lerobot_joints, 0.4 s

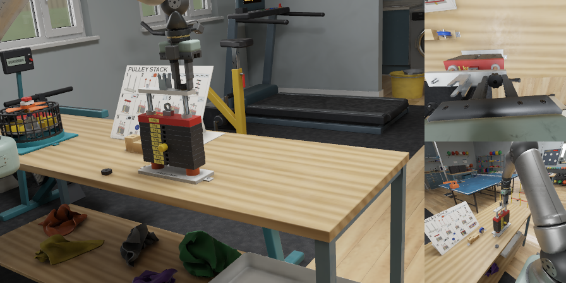R joints 29 37 -17 83 12 62 127, 491 -375 1057, 1 0 -100, 8 -100 0, 32. Torso joints 584. Base. Camera -536 -1310 1294, 74 61 -28, 61 -78 -9
{"j1.pos": 28.8, "j2.pos": 36.6, "j3.pos": -16.8, "j4.pos": 83.2, "j5.pos": 11.6, "j6.pos": 61.7, "j7.pos": 127.4, "grip.pos": 29, "t1.pos": 583.8, "forward.pos": 0.0, "left.pos": 0.0, "turn_left.pos": 0.0}

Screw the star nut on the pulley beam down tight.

{"j1.pos": 23.4, "j2.pos": 37.7, "j3.pos": -25.2, "j4.pos": 83.5, "j5.pos": 17.2, "j6.pos": 62.3, "j7.pos": 162.6, "grip.pos": 20, "t1.pos": 583.5, "forward.pos": 0.0, "left.pos": -0.2, "turn_left.pos": 0.0}
